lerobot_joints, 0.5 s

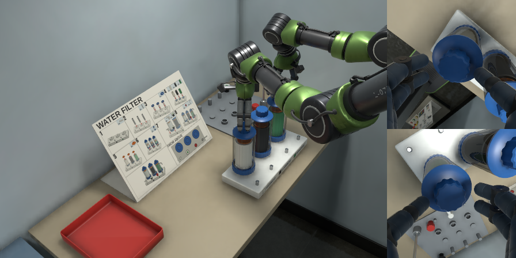R joints -5 41 49 -27 -99 -72, 690 -191 1041, 5 19 -98, 25 95 20, 53, tips 0 -35 145, 12 35 147, -12 35 147. L joints -17 35 59 16 -70 144, 662 24 1040, -13 16 -98, 61 -76 -21, 54, tips 0 36 145, 12 -35 147, -12 -35 147. Torso joints 833. Base. Camera 8 790 1774, 61 -52 -60, -68 -73 -6
{"right_j1.pos": -5.1, "right_j2.pos": 40.6, "right_j3.pos": 49.2, "right_j4.pos": -27.1, "right_j5.pos": -99.2, "right_j6.pos": -72.2, "right_grip.pos": 42, "right_thumb_x.pos": 0.0, "right_thumb_y.pos": -35.3, "right_thumb_z.pos": 145.4, "right_index_x.pos": 11.5, "right_index_y.pos": 35.1, "right_index_z.pos": 146.9, "right_middle_x.pos": -11.5, "right_middle_y.pos": 35.0, "right_middle_z.pos": 146.9, "left_j1.pos": -17.5, "left_j2.pos": 35.1, "left_j3.pos": 58.6, "left_j4.pos": 16.3, "left_j5.pos": -70.4, "left_j6.pos": 143.9, "left_grip.pos": 43, "left_thumb_x.pos": 0.0, "left_thumb_y.pos": 35.8, "left_thumb_z.pos": 145.2, "left_index_x.pos": 11.5, "left_index_y.pos": -35.1, "left_index_z.pos": 146.6, "left_middle_x.pos": -11.5, "left_middle_y.pos": -35.0, "left_middle_z.pos": 146.8, "t1.pos": 833.2, "forward.pos": 0.0, "left.pos": 0.0, "turn_left.pos": 0.0}

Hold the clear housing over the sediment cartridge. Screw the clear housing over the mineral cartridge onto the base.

{"right_j1.pos": -5.1, "right_j2.pos": 40.9, "right_j3.pos": 46.5, "right_j4.pos": -26.9, "right_j5.pos": -97.0, "right_j6.pos": -71.0, "right_grip.pos": 27, "right_thumb_x.pos": 0.0, "right_thumb_y.pos": -25.9, "right_thumb_z.pos": 145.5, "right_index_x.pos": 11.5, "right_index_y.pos": 24.4, "right_index_z.pos": 147.0, "right_middle_x.pos": -11.5, "right_middle_y.pos": 24.4, "right_middle_z.pos": 147.0, "left_j1.pos": -17.5, "left_j2.pos": 35.2, "left_j3.pos": 56.2, "left_j4.pos": 16.6, "left_j5.pos": -68.1, "left_j6.pos": 143.2, "left_grip.pos": 29, "left_thumb_x.pos": 0.0, "left_thumb_y.pos": 26.6, "left_thumb_z.pos": 145.2, "left_index_x.pos": 11.5, "left_index_y.pos": -25.9, "left_index_z.pos": 146.7, "left_middle_x.pos": -11.5, "left_middle_y.pos": -25.8, "left_middle_z.pos": 146.8, "t1.pos": 833.2, "forward.pos": -0.1, "left.pos": 0.0, "turn_left.pos": 0.0}
